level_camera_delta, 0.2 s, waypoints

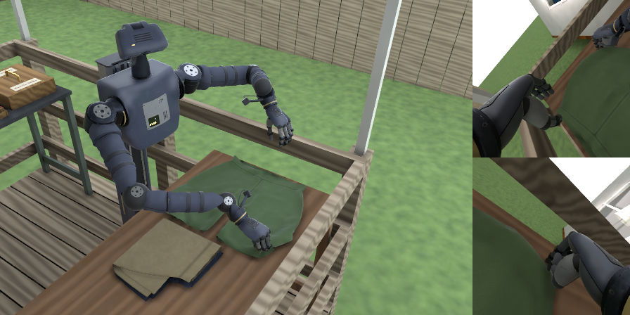R 122 1190 1077, 26 95 -17, 79 -31 -53, 0, tips 21 44 80, 17 48 125, 6 44 75, -10 40 66, -22 38 60. L 177 979 1462, 5 100 -7, -59 9 80, 50, tips 15 -14 124, 21 -79 125, 4 -80 126, -12 -80 122, -27 -81 109. Base. Camera 1224, 1 59 81, 100 -2 0

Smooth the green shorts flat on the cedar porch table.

R500506500499499500500t500500500i499499500m500500500r500500500l500500500 L500500500500501500501t500500500i500501500m500501500r500501500 B499500500
